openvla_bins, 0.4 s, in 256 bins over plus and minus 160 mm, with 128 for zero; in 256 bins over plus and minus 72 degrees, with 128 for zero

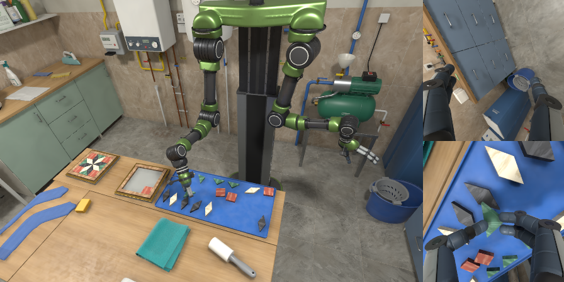R -118 265 1207, 9 76 64, -40 -56 73, 16, tips 0 -17 129, 12 17 131, -12 16 131. L 766 102 1202, 65 75 14, -33 11 94, 126, tips 0 75 145, 12 -74 147, -12 -74 147. Base. Camera 1874, -9 -76 -65

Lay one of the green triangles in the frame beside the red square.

46 122 147 130 147 143 3 128 128 128 128 128 128 128 128 128 128 128 128 128 128 128 255 128 128 128 128 128 128 128 128 128 128 128 128
